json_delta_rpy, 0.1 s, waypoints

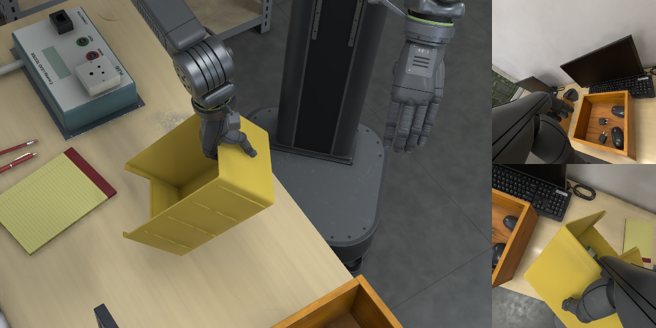R 566 -84 330, -24 70 -67, 32 -59 -74, 0, tips 14 34 104, 18 43 105, 3 42 104, -10 40 102, -23 39 91. L 579 119 510, 0 0 -100, -100 0 0, 81, tips 13 10 103, 18 -89 104, 3 -89 105, -11 -90 102, -24 -88 86. Camera 1283 31 1358, -56 -9 -82, -22 98 4

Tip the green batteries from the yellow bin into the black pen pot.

{"right": {"position": {"x": -4.7, "y": -24.5, "z": 34.8}, "rotation": {"roll": 7.2, "pitch": 2.2, "yaw": -5.1}, "grip": 0.01, "thumb": {"thumb_x": 2.6, "thumb_y": 33.9, "thumb_z": -21.5}, "index": {"index_x": -3.0, "index_y": -21.1, "index_z": -12.0}, "middle": {"middle_x": 1.4, "middle_y": -6.5, "middle_z": -4.6}, "ring": {"ring_x": 0.4, "ring_y": -3.0, "ring_z": -1.7}, "little": {"little_x": 0.2, "little_y": 0.5, "little_z": -0.1}}, "left": {"position": {"x": -0.5, "y": -0.6, "z": 0.3}, "rotation": {"roll": 0.0, "pitch": -0.1, "yaw": 0.0}}}
